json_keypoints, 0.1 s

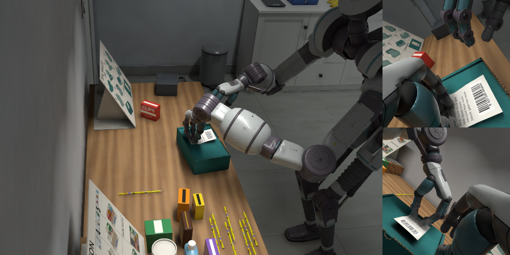R 659 -83 154, 49 10 -86, 83 26 50, 22, tips 22 37 153, 30 79 154, 5 79 154. L 775 8 96, 1 -3 -100, -19 98 -4, 20, tips 22 -38 153, 30 -79 155, 6 -78 155. Base. Camera 1209 1432 1147, -23 -79 -56, -97 24 7
{"right": {"points": [600.2, -95.4, 258.0, 641.7, -88.6, 143.6, 676.7, -77.5, 164.9], "thumb": [21.5, 36.6, 153.0], "index": [29.9, 79.4, 154.2], "middle": [5.4, 79.5, 154.5]}, "left": {"points": [773.7, 12.5, 216.0, 770.9, 28.2, 95.4, 778.7, -11.3, 96.8], "thumb": [21.5, -37.7, 153.2], "index": [29.6, -78.6, 154.6], "middle": [5.7, -78.1, 154.6]}, "base": [0.0, 0.0, 0.000]}

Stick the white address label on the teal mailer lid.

{"right": {"points": [627.4, -140.3, 274.2, 655.6, -132.6, 155.9, 690.7, -116.2, 172.9], "thumb": [21.6, 36.5, 153.0], "index": [29.9, 79.5, 154.2], "middle": [5.5, 78.9, 154.5]}, "left": {"points": [774.6, 15.5, 197.0, 771.1, 32.4, 76.0, 780.1, -13.6, 78.4], "thumb": [19.2, -31.6, 154.7], "index": [29.6, -78.5, 154.3], "middle": [5.5, -78.7, 154.8]}, "base": [0.0, 0.1, 0.000]}
